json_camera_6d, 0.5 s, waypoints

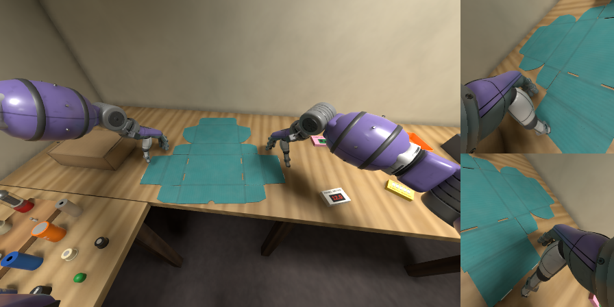R 185 7 602, 6 78 62, -43 -55 72, 96, tips 15 -12 123, 21 106 124, 4 106 125, -13 107 122. L -290 -1 610, -6 78 62, -40 55 -73, 75, tips 15 -2 125, 21 -91 126, 4 -92 125, -12 -93 122. Base. Head 0 46. Camera 476, 0 -69 -72
{"right": {"position": [0.185, 0.007, 0.602], "rotation": [-0.902, 0.309, -0.300, -0.427, -0.546, 0.721], "gripper": 0.096, "thumb": [0.015, -0.012, 0.123], "index": [0.021, 0.106, 0.124], "middle": [0.004, 0.106, 0.125], "ring": [-0.013, 0.107, 0.122]}, "left": {"position": [-0.290, -0.001, 0.610], "rotation": [0.913, 0.296, -0.281, -0.404, 0.551, -0.730], "gripper": 0.075, "thumb": [0.015, -0.002, 0.125], "index": [0.021, -0.091, 0.126], "middle": [0.004, -0.092, 0.125], "ring": [-0.012, -0.093, 0.122]}, "base": [0.000, 0.000, 0.000], "head": [-0.001, 0.804]}

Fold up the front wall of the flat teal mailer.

{"right": {"position": [0.185, 0.019, 0.614], "rotation": [-0.903, 0.310, -0.298, -0.426, -0.549, 0.719], "gripper": 0.096, "thumb": [0.015, -0.012, 0.123], "index": [0.021, 0.106, 0.124], "middle": [0.004, 0.106, 0.125], "ring": [-0.013, 0.107, 0.122]}, "left": {"position": [-0.290, 0.012, 0.625], "rotation": [0.913, 0.297, -0.280, -0.404, 0.556, -0.727], "gripper": 0.075, "thumb": [0.015, -0.002, 0.125], "index": [0.021, -0.091, 0.126], "middle": [0.004, -0.092, 0.125], "ring": [-0.012, -0.092, 0.122]}, "base": [0.000, 0.000, 0.000], "head": [0.000, 0.804]}
